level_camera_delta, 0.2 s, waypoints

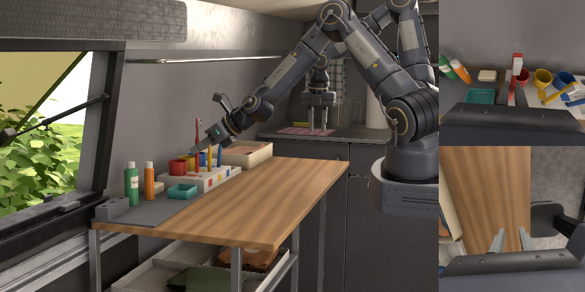R 329 257 1984, 0 100 0, 94 0 -35, 30. L -66 284 1699, -77 57 29, 36 0 93, 11. Base. Camera 1239, 0 16 99, 100 0 0

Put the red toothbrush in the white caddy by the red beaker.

R500500500500500500500 L505504520500500500498 B500500500
